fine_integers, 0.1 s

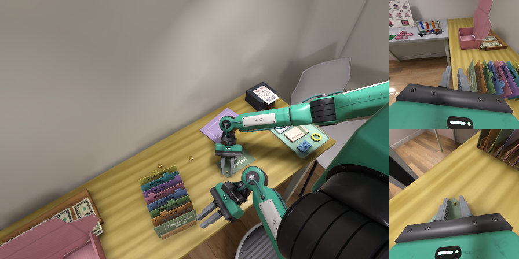R 458 59 19, -56 52 -64, 67 74 1, 26. L 311 301 208, 12 88 -45, 95 -23 -19, 18. Base. Camera 113 421 983, 51 -32 -80, -60 -80 -6
45822,5879,1911,-8268,-21420,-3969,2575,31146,30103,20812,-17795,-12402,-9045,1817,0,0,0

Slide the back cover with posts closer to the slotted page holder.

45828,5939,1914,-8271,-21429,-3968,0,31150,30085,20814,-17794,-12401,-9046,1817,1,7,3
